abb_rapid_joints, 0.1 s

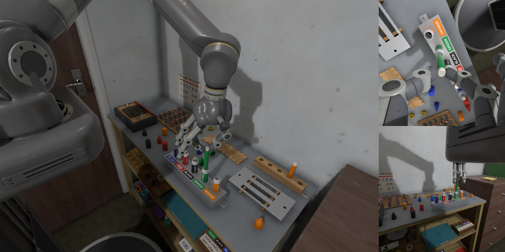R joints -38 58 -69 128 -90 -67 -27, 437 -132 200, -4 2 -100, -84 53 5, 8, tips 0 -18 175, 30 92 177, 0 14 178, -30 92 177. Torso joints 912. Base. Camera 80 -430 584, 57 61 -55, 74 -67 2
MoveAbsJ [-38.0,57.8,-68.7,128.1,-90.4,-66.9,-26.9], vmax, fine, tool0;
g_MoveTo 8.1;
Set_thumb [0.0,-17.7,174.9];
Set_index [30.3,92.2,177.3];
Set_middle [0.0,13.7,177.6];
Set_ring [-30.3,91.8,177.4];
Set_torso [912.2];
Set_base [0.0,0.0,0.0];

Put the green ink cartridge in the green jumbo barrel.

MoveAbsJ [-36.7,59.1,-66.5,127.7,-88.8,-65.7,-28.2], vmax, fine, tool0;
g_MoveTo 0.0;
Set_thumb [0.0,-0.7,167.9];
Set_index [30.3,94.2,176.3];
Set_middle [0.0,-13.3,164.6];
Set_ring [-30.3,93.8,176.4];
